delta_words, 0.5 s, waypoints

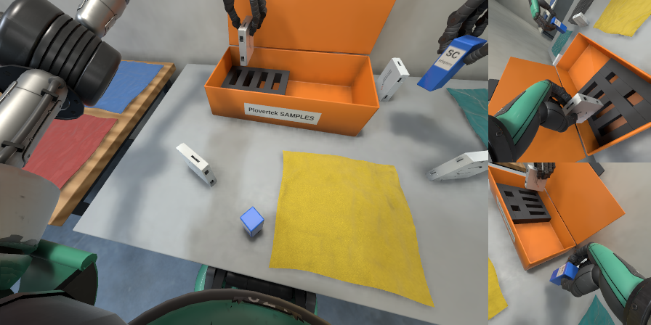R 357 157 302, 0 100 -2, -32 2 95, 25, tips 15 28 124, 20 68 125, 4 69 125, -12 64 122, -28 66 109. L -6 185 522, 9 96 25, -96 1 29, 16, tips 15 -33 124, 21 -64 125, 4 -64 125, -12 -63 122, -28 -62 109. Base. Head 12 44. Camera 359, -5 86 51, 100 6 0

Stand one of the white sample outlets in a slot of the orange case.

R left 1 close 15t501514497i500491498m500495498r500500500l500501500 L down 47 away 1 tipaway 0 close 15t500487496i500510497m500502499r500502500l500500500
